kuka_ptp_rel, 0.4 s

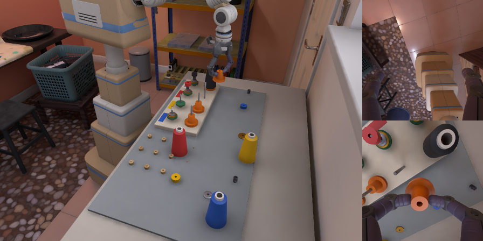R joints -2 138 -101 110 12 28 108, -14 -649 999, 1 -1 -100, 94 -35 1, 22, tips 0 -24 130, 0 15 131. L joints 120 3 -121 73 -70 36 -112, 454 134 1057, 0 0 -100, 0 -100 0, 126, tips 0 75 146, 0 -74 147. Torso joints 547. Base. Camera -893 -1055 1480, 66 45 -60, 56 -83 0

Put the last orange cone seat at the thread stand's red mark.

R: PTP_REL {A1 1.37, A2 2.31, A3 -7.59, A4 8.37, A5 2.32, A6 -5.25, A7 -11.69}
R: GRIP(7.7)
L: PTP_REL {A1 -0.04, A2 -0.22, A3 -0.09, A4 -0.28, A5 -0.01, A6 0.13, A7 -0.07}
